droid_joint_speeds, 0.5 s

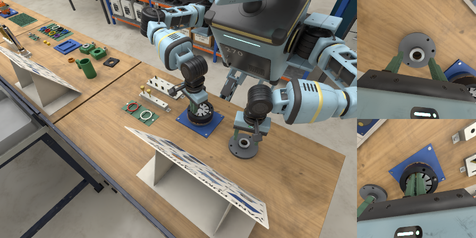R joints 136 13 -102 91 -76 82 -87, 500 -10 904, 0 -1 -100, -30 -95 1, 3. L joints 130 48 -98 112 -86 86 -98, 486 224 878, 1 0 -100, 33 -94 0, 66. Torso joints 343. Base. Camera 939 324 1522, -45 -44 -77, -64 77 -7

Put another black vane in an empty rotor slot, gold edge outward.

[-0.02, 0.01, -0.01, 0.02, -0.02, -0.03, 0.01, 0.86, 0.00, 0.00, 0.00, 0.00, 0.00, 0.00, 0.00, 0.40, 0.000, 0.000, 0.000, 0.000]
